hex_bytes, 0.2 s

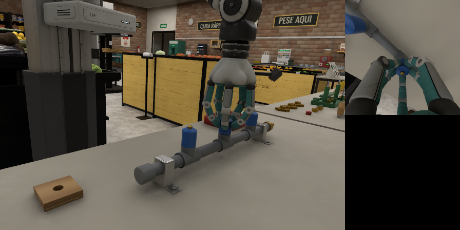R 139 149 525, 0 100 0, -82 0 -57, 25, tips 0 -19 147, 19 -6 146, 12 17 147, -12 17 146, -20 -6 146. Camera 243, 1 26 97, 100 -6 0

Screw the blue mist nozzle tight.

80480480E8007FED23F06800800800800800800800800800800800800800800800
